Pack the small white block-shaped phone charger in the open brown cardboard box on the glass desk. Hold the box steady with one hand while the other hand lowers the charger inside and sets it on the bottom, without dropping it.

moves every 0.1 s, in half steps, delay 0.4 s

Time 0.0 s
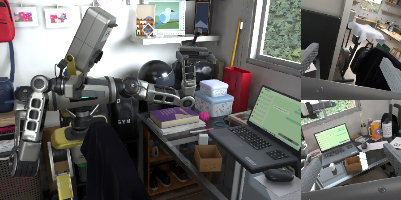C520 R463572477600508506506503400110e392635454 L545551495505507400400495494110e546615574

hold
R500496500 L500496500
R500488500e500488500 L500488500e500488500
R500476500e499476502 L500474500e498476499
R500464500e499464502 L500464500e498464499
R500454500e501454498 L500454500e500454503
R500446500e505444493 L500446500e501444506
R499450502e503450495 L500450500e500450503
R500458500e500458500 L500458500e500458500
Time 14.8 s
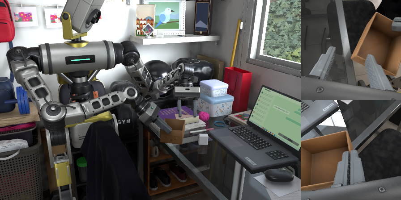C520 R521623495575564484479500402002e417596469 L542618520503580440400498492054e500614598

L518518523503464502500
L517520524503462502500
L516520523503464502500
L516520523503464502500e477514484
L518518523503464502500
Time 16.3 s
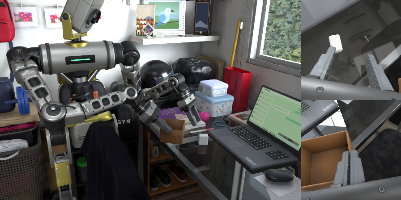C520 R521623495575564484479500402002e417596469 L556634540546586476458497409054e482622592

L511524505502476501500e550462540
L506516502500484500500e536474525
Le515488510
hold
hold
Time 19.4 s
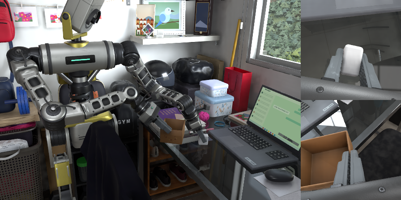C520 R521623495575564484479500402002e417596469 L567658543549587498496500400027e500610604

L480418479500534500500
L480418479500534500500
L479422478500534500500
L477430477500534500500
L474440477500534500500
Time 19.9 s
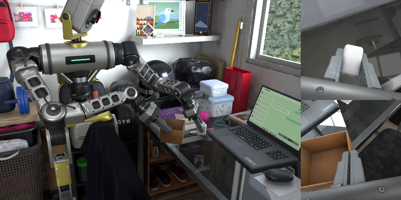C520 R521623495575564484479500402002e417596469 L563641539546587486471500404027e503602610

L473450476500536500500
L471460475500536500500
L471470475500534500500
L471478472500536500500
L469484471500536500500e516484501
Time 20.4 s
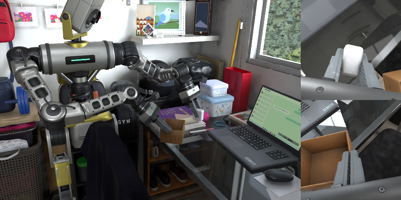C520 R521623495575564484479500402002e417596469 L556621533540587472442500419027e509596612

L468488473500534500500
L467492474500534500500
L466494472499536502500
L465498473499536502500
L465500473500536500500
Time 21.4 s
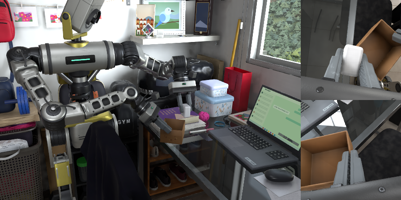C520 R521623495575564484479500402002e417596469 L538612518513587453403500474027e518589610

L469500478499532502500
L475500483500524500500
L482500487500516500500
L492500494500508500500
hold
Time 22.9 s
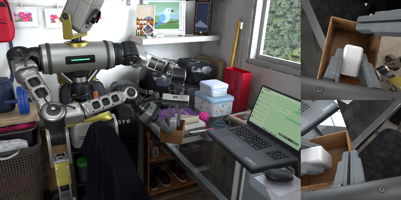C520 R521623495575564484479500402002e417596469 L525625508489588453402500522027e525585606

hold
hold
L500502500500500500511
hold
hold
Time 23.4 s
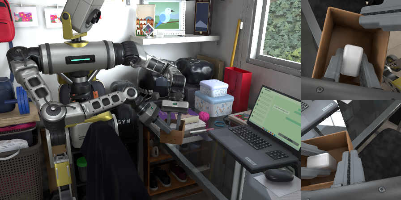C520 R521623495575564484479500402002e417596469 L525630508490587452402500522027e524586606

hold
L502486501
L500462503
L504444505
L509434509497500500500
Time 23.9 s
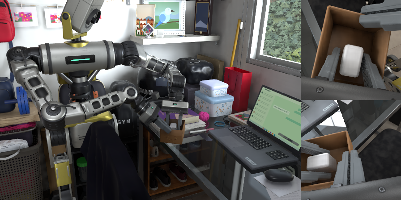C520 R521623495575564484479500402002e417596469 L525631508489587452402500521038e524586606

L525442517492500501483
L547460528483500503500
L553488525479500505500
L541520507483500503500
L522538489492500501500e492508501
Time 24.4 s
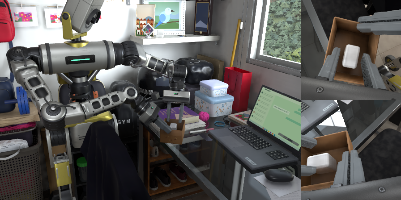C520 R521623495575564484479500402002e417596469 L527618510489586451402500521036e524586607

L507542480497500500500e505502496
L500534483e506502495
L498518489
L500508497
L500502500
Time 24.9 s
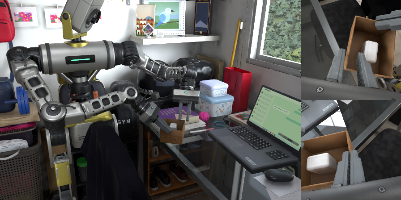C520 R521623495575564484479500402002e417596469 L536619513487579440402500522021e516592610

hold
L500500500500500500479
hold
hold
R500500500500500500500
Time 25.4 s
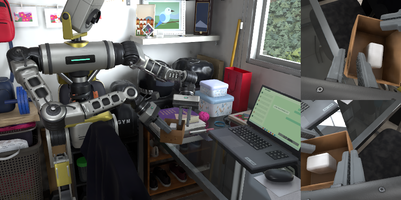C520 R521623495575564484479500402002e417596469 L536624510487579440402500522021e517592609

hold
hold
R500500500500500500520 L498500499
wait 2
L500500500
R492488501
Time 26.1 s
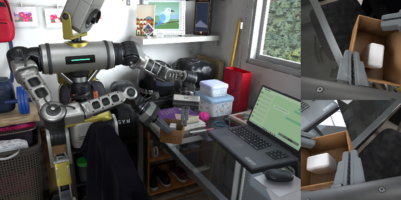C520 R521623495575564484479500402002e417596469 L536624510487579440402500521002e516592609

R474468506
R458450507
R452440510
R454440510 L511504498500496500500
R460450509 L533514491500494500500
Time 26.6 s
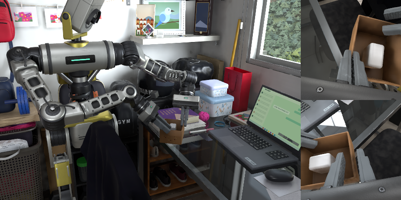C520 R520622495575564484479500402022e417596469 L536624510487579440402500522002e517592609

R472468505 L555524484499490502500
R489486502 L575532479499486502500
L588538476500484500500
L592540474501484498500
L593542475500482497500
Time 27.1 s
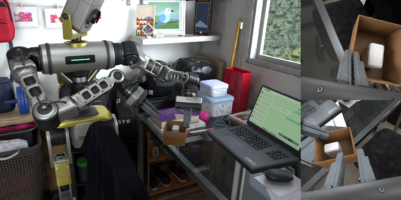C520 R508606498575564484479500402022e413593463 L541626509489579440402500518002e518592608

L594542473498482499500
L590542475500482500500
L585540476500484500500
L564540481498488499500
L531540490
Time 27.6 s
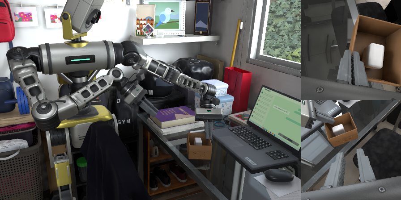C520 R507605498575564484479500402022e413592463 L565637502498579439400500503002e527592598

L507536497
L500524500
L500514500
hold
hold
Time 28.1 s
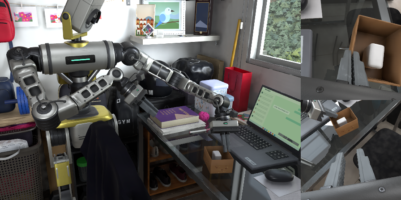C520 R507605498575564484479500402022e413592463 L581648497504579438400500493002e533595586

L500502500500500500520
hold
hold
hold
R500500500 L498486506
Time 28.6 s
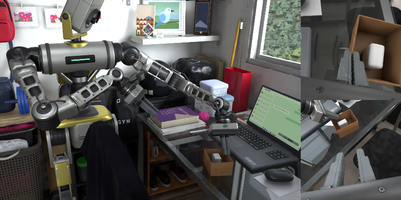C520 R507605498575564484479500402022e413592463 L581651497504579438400500493002e532596585

L497460522
L496436537
L496424544e494468547
L496426541e490478539
L498438535
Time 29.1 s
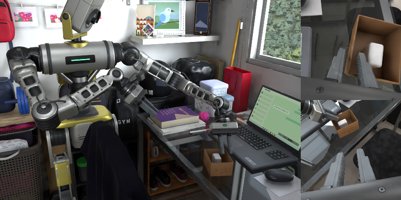C520 R507605498575564484479500402022e413592463 L581649498504579438400500493022e532596586

L498458523
hold
hold
L500500500
hold
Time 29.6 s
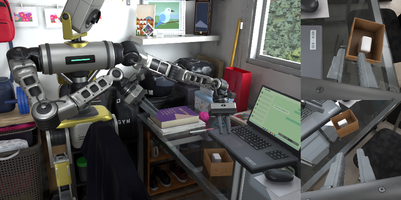C520 R507605498575564484479500402022e413592463 L580631509505579438400500493022e531588597

hold
hold
hold
hold
hold
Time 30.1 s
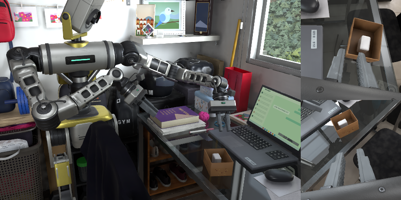C520 R507605498575564484479500402022e413592463 L580629509504579438400500493022e530588598

hold
hold
hold
hold
hold
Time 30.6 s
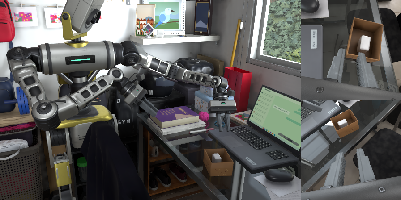C520 R507605498575564484479500402022e413592463 L580630509504579438400500493022e530588597

hold
hold
hold
hold
hold
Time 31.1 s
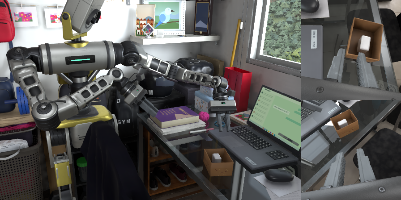C520 R507605498575564484479500402022e413592463 L580630509504579438400500493022e530588597

done
